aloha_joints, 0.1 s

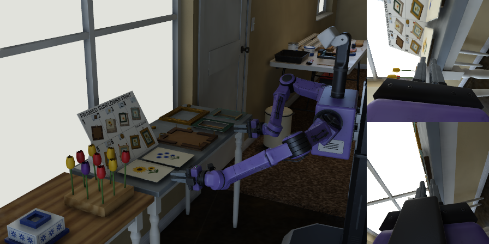R joints 99 29 54 121 -36 114 -6, 554 -100 21, 98 -10 -15, -15 2 -99, 14. L joints 121 77 25 78 -113 31 108, 638 568 22, 98 -11 -15, -14 2 -99, 15. Torso joints 570. Base. Camera -39 2163 881, 35 -87 -34, -93 -37 0
[2.108, 1.337, 0.434, 1.359, -1.974, 0.547, 1.891, 0.15, 1.723, 0.504, 0.944, 2.119, -0.633, 1.988, -0.098, 0.15, 0.570, 0.000, 0.000, 0.000]

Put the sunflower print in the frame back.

[2.074, 1.300, 0.443, 1.330, -1.947, 0.566, 1.887, 0.15, 1.722, 0.504, 0.944, 2.118, -0.633, 1.986, -0.097, 0.15, 0.570, 0.000, 0.000, 0.000]
